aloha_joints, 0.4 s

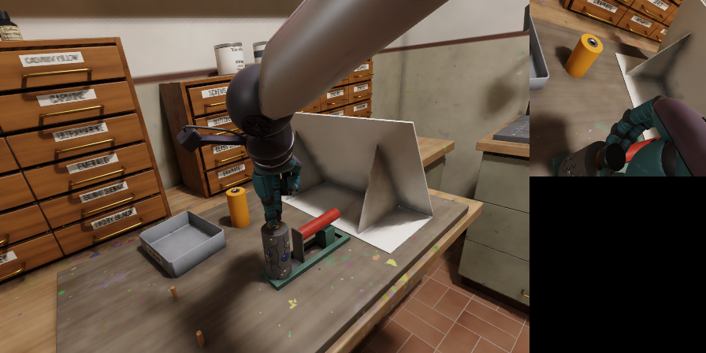R joints -47 12 -31 111 -36 45 82, 495 56 1024, -2 0 -100, 75 -67 -1, 22, tips 15 27 124, 24 64 125, 6 63 125, -10 42 56, -22 41 51. Torso joints 657. Base. Camera 164 295 1266, 76 -53 -38, -61 -79 -11
[-0.817, 0.215, -0.542, 1.936, -0.628, 0.781, 1.429, 0.23, 0.015, 0.027, 0.124, 0.024, 0.064, 0.125, 0.006, 0.063, 0.125, -0.010, 0.042, 0.056, -0.022, 0.041, 0.051, 0.657, 0.000, 0.000, 0.000]

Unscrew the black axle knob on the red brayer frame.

[-0.549, 0.094, -0.413, 2.061, -0.260, 0.381, 0.440, 0.08, 0.017, 0.043, 0.120, 0.023, 0.055, 0.123, 0.006, 0.056, 0.123, -0.010, 0.043, 0.056, -0.021, 0.041, 0.051, 0.657, 0.000, 0.000, 0.000]
